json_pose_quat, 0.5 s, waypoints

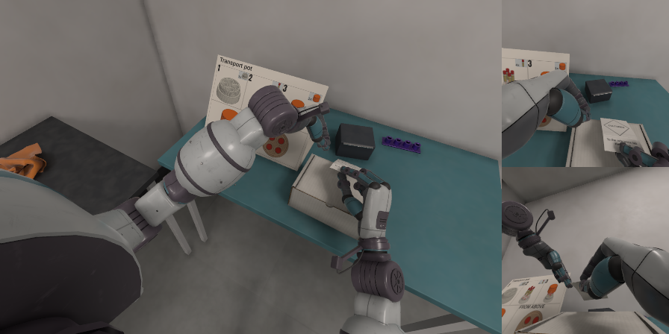R 574 3 188, 71 69 -17, 42 -22 88, 0, tips 22 45 152, 26 61 153, 8 56 79. L 649 87 192, 15 -55 -82, -96 -28 1, 0, tips 22 -50 153, 26 -67 156, 9 -54 85. Base. Head 29 50. Camera 120 37 675, 56 31 -77, 48 -88 0
{"right": {"position": [0.574, 0.003, 0.188], "rotation": [0.106, 0.454, 0.615, 0.636], "gripper": 0.000, "thumb": [0.022, 0.045, 0.152], "index": [0.026, 0.061, 0.153], "middle": [0.008, 0.056, 0.079]}, "left": {"position": [0.649, 0.087, 0.192], "rotation": [0.183, 0.762, -0.573, 0.237], "gripper": 0.000, "thumb": [0.022, -0.050, 0.153], "index": [0.026, -0.067, 0.156], "middle": [0.009, -0.054, 0.085]}, "base": [0.000, 0.000, 0.000], "head": [0.503, 0.881]}

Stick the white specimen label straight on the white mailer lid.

{"right": {"position": [0.568, 0.002, 0.155], "rotation": [0.094, 0.416, 0.625, 0.654], "thumb": [0.022, 0.050, 0.150], "index": [0.027, 0.056, 0.152], "middle": [0.008, 0.055, 0.079]}, "left": {"position": [0.643, 0.042, 0.177], "thumb": [0.022, -0.053, 0.152], "index": [0.025, -0.063, 0.154]}, "base": [-0.001, 0.000, 0.000], "head": [0.494, 0.881]}
